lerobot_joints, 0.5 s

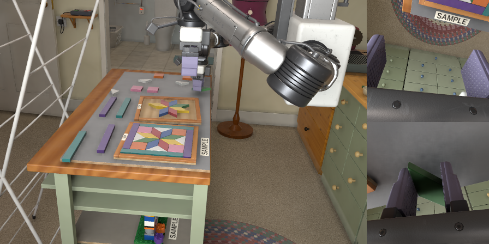R joints 71 54 -79 134 79 -95 91, 370 -210 903, 0 -1 -100, -22 -98 0, 31. L joints 114 68 -85 111 109 -112 47, 419 368 1156, 0 0 -100, 0 -100 0, 94. Torso joints 270. Base. Camera 430 1311 1419, 0 -91 -41, -100 -2 5
{"right_j1.pos": 71.5, "right_j2.pos": 54.3, "right_j3.pos": -78.8, "right_j4.pos": 134.0, "right_j5.pos": 79.1, "right_j6.pos": -94.8, "right_j7.pos": 90.8, "right_grip.pos": 33, "left_j1.pos": 114.1, "left_j2.pos": 67.6, "left_j3.pos": -85.3, "left_j4.pos": 111.0, "left_j5.pos": 109.3, "left_j6.pos": -111.5, "left_j7.pos": 47.5, "left_grip.pos": 100, "t1.pos": 269.7, "forward.pos": 0.0, "left.pos": 0.0, "turn_left.pos": 0.0}

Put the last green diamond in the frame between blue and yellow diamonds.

{"right_j1.pos": 77.7, "right_j2.pos": 38.5, "right_j3.pos": -80.2, "right_j4.pos": 121.5, "right_j5.pos": 82.7, "right_j6.pos": -101.5, "right_j7.pos": 89.8, "right_grip.pos": 32, "left_j1.pos": 114.2, "left_j2.pos": 67.6, "left_j3.pos": -85.3, "left_j4.pos": 110.9, "left_j5.pos": 109.3, "left_j6.pos": -111.5, "left_j7.pos": 47.5, "left_grip.pos": 100, "t1.pos": 269.5, "forward.pos": 0.0, "left.pos": 0.0, "turn_left.pos": 0.0}
